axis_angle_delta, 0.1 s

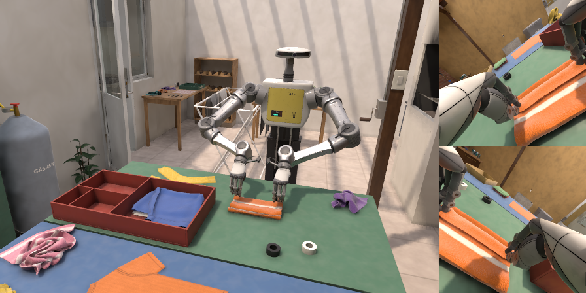R 740 -134 865, 24 0 -97, 97 1 24, 0, tips 18 47 133, 26 57 136, 6 54 134, -11 56 132. L 738 53 865, 24 0 -97, -97 -1 -24, 0, tips 18 -47 133, 26 -57 136, 6 -54 134, -11 -56 132. Base. Camera 2060 161 1595, -90 -27 -34, -29 96 2

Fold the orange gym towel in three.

right position: -0.5 0.2 -0.5; rotation: 0.01 -1.00 -0.01 2.5; gripper: 0.4; thumb: -0.1 -0.6 0.1; index: 0.0 0.5 0.1; middle: 0.1 0.5 0.1; ring: 0.0 0.5 0.0
left position: -0.5 -0.2 -0.5; rotation: -0.09 -1.00 -0.02 2.6; gripper: 0.6; thumb: -0.1 0.7 0.1; index: 0.0 -0.6 0.1; middle: 0.0 -0.6 0.1; ring: 0.0 -0.4 0.0
base: 0.0 0.0 0.0
